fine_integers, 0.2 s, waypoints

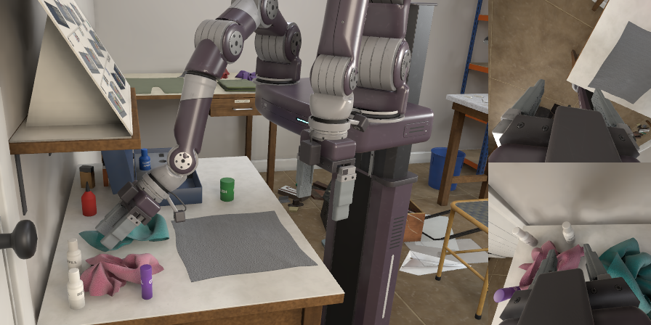R 586 1 77, 75 -5 -66, -7 -100 0, 53. L 270 303 222, 0 0 -100, 1 -100 0, 94. Base. Camera 772 907 574, -46 -82 -35, -88 48 3
58642,53,7722,28326,-930,12882,5299,27026,30324,22151,31413,119,64,9400,0,0,0

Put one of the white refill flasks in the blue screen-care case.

62967,-157,6374,28673,-348,12632,4999,26971,30308,22161,31423,-2,-2,9400,-30,29,2
